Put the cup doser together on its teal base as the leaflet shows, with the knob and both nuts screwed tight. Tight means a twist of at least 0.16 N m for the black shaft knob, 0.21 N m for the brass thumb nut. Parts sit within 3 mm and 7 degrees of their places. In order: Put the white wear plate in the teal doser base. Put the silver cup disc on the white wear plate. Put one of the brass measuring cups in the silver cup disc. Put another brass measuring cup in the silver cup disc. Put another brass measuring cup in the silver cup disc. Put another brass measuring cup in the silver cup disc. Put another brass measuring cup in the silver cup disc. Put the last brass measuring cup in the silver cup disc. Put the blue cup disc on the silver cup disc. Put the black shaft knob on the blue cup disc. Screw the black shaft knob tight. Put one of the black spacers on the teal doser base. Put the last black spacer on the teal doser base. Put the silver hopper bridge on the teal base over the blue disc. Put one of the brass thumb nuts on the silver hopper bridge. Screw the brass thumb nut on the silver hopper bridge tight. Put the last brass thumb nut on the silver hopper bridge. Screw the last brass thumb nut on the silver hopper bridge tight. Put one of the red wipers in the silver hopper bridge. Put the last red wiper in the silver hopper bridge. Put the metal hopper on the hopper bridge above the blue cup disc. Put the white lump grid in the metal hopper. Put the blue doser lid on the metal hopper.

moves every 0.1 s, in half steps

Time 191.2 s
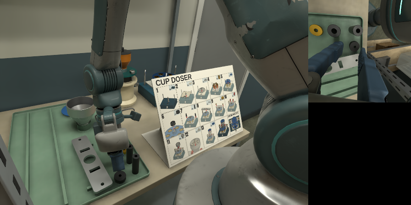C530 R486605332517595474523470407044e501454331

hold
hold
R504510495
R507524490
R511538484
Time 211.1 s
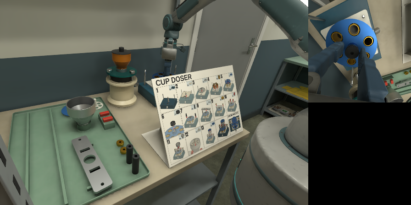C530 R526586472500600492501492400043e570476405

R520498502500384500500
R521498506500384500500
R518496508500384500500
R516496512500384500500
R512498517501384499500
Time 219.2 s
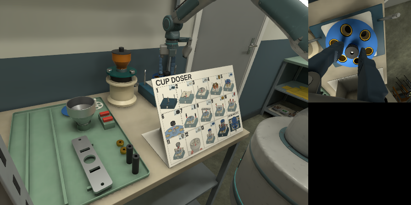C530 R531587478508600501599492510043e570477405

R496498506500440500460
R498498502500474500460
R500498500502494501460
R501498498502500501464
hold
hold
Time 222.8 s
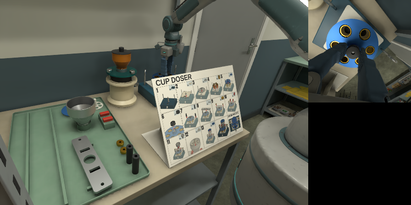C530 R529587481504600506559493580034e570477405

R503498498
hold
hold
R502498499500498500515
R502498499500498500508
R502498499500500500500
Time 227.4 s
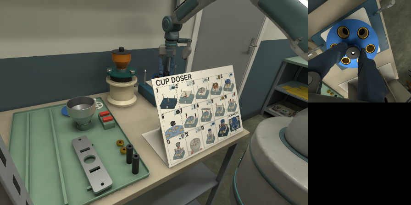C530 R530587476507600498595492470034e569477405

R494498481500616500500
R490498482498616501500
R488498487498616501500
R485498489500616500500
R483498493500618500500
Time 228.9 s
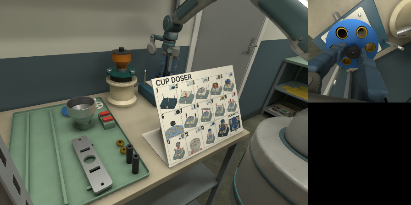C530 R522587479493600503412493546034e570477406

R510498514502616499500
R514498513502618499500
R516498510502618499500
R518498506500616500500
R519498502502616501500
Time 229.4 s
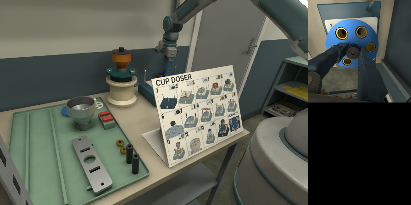C530 R526587482499600507499493600034e570477405

R521498499502616499500
R518498494502606498500
R515498493502588498500
R510498494502560499500
R505498497502528499500
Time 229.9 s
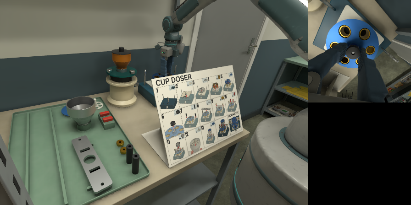C530 R529587481504600506561493579034e570477405

R503498498
hold
hold
R502498499500500500514
R502498499500500500509
hold
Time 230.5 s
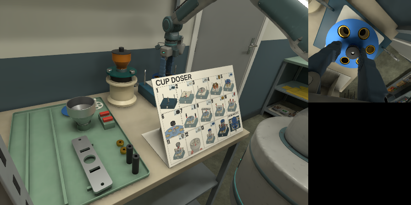C530 R529587481504600505562493578048e570477406

hold
hold
hold
R500496500500484500500
R497496505500458500500
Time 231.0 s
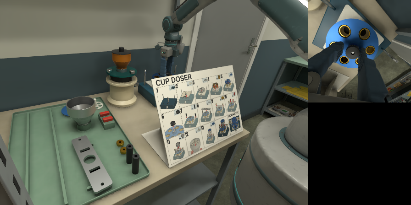C530 R529587481504600506555493583043e570477405

R493494507501428502500
R487496505501404502500
R483496500500390500500
R479498496500386500500
R480498491500384502500
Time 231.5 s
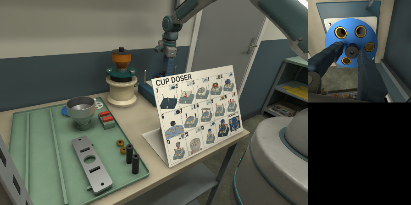C530 R524587482498600507466493594043e570478406

R482498487500384502500
R487496485501386503500
R489496481502386501500
R493496480500386500500
R497498477498384501500
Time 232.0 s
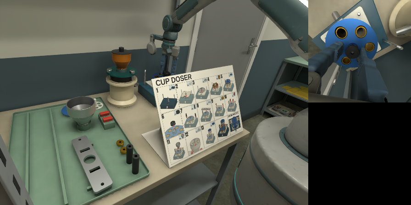C530 R521587478493600501402493517043e570477405

R500498479498384501500
R505498480500386500500
R509498479500386500500
R514498480499384502500
R517496485499384502500
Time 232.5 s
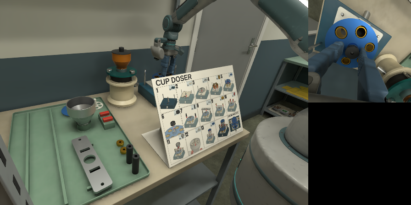C530 R523587473495600494438492422043e570477405

R518496487500386500500
R517498494499396498500
R515500499499414498500
R513500502500442500460
R508498500500472500460
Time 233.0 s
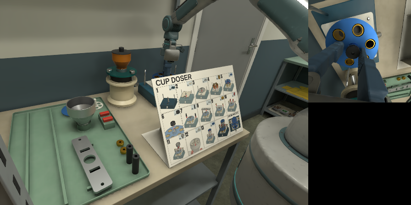C530 R526587473501600492508492401043e569478406

R504496500500494500460
hold
R500498500500502500490
R500498498502500500490
R498498498502514500490
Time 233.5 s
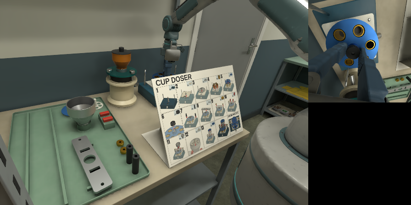C530 R527587473501600492508492401034e569478406

R494498497500538500500
R490498499500566500500
R488498502500588500500
R487498504500600500500
R488498507500604500500
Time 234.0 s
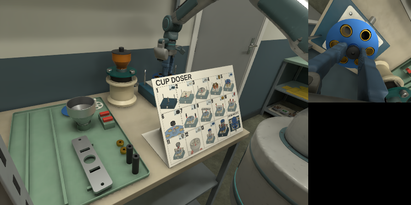C530 R523587474496600493440492420034e569478406

R490498511501604502500
R492498512501604501500
R495498514500604500500
R497498514500604500500
R500498515502594501500
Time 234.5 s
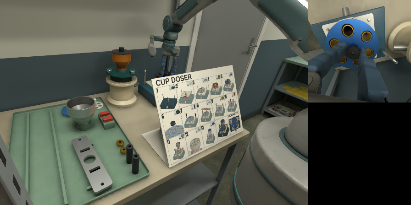C530 R522587477492600499400492502034e570478406

R503498512502578500500
R505498508500564500500
R503498505500558500500
R504496505501554502500
R504496505501552502500
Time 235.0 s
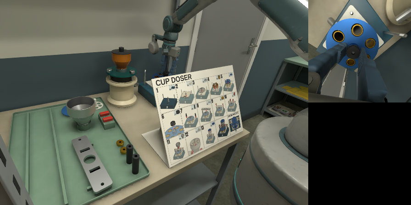C530 R522587480493600503416493554034e570477406

R505496504501542502500
hold
hold
R500498497500504500500
hold
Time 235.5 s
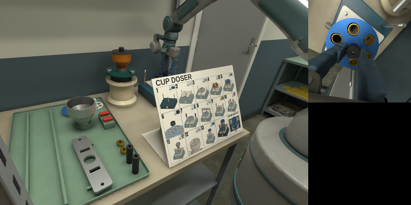C530 R523587481494600504424493565034e570477406

hold
R503498500501524502500
R507498502501548502500
R508498503500556500500
R509500502500554500500
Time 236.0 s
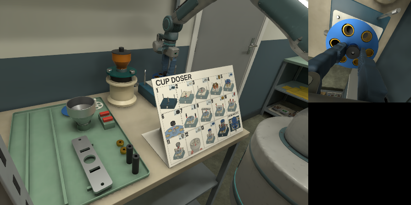C530 R524587481496600505452493587035e570477406

R509500501502554501500
R509498500502552501500
R508498501503552499500
R511498499503554499500
R509498498502554500500
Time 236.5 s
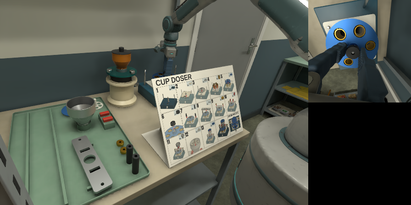C530 R526587482499600507491493599035e570477405

R510498497500554500500
R510500496500554500500
R510498497502550500500
R506498497502532500500
hold
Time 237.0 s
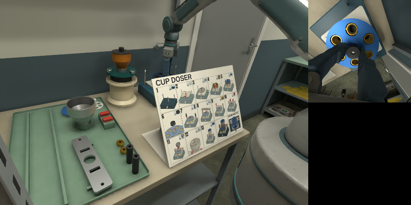C530 R528587482502600506528493596034e570477405

hold
hold
R500498500502504501514
R500498500502504501508
hold
hold
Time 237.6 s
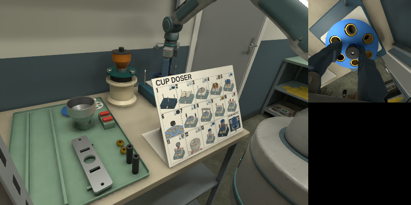C530 R527588482502600507530493595042e570477405

R501496497500500500500
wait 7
R501496496
hold
hold
R501480497
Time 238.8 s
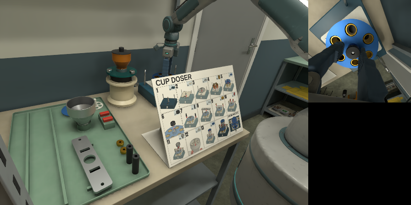C530 R527587482502600507530493595042e570477405

R501460497
R501426497
R495408489500500500489
R471422459
R443454423
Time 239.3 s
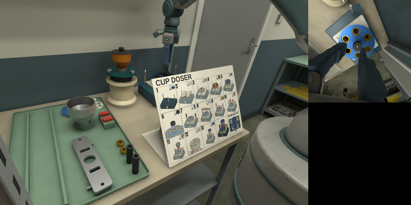C530 R523570476501600507530493595031e571468399

R427480399
R423492394
R427498391499496498500
R432498389499490498500
R439496387498484501500
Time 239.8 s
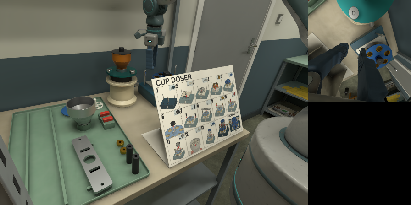C530 R504569448503600508525492597031e563461385

R447496382496478501500
R455496379496470499500
R462498377496462499500
R468498375496458499500
R471496373496454498500
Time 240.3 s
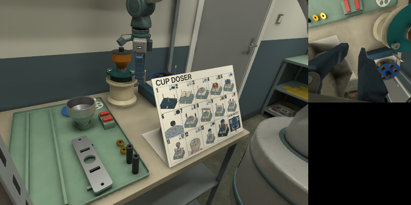C530 R492568416502600506493494600031e559454369

R477496371496452498500
R482496371494452499500
R490496371494452499500
R497496372496452499500
R504496370496452500500
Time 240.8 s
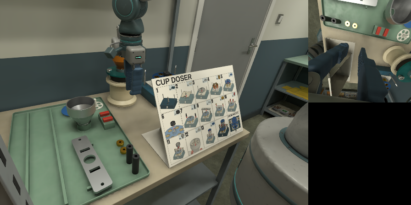C530 R488568382501600505451497587031e559448353

R512498369494452499500
R519496371496452500500
R524500372496452499500
R525518380494448500500
R523542392494446500500
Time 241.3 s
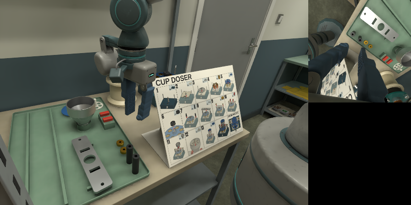C530 R493571348500600502417499556031e563443339

R515576431494446499500
R508600467495452499500
R504600494496464500500
R504580499496476501500
R504552499499488503500
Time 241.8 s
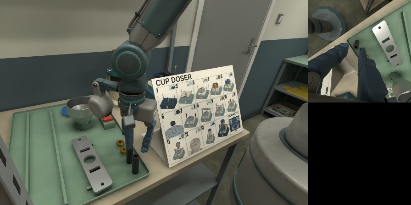C530 R494594342501600500403501525031e550452337

R504530499
R504512499
hold
hold
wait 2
R502498501
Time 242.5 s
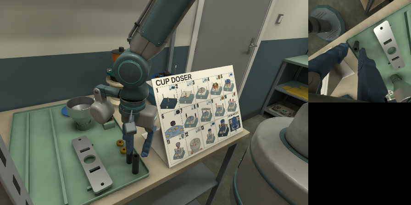C530 R494597342500600500403500525031e548454337

hold
hold
hold
R504510501
R505526503
R502540501
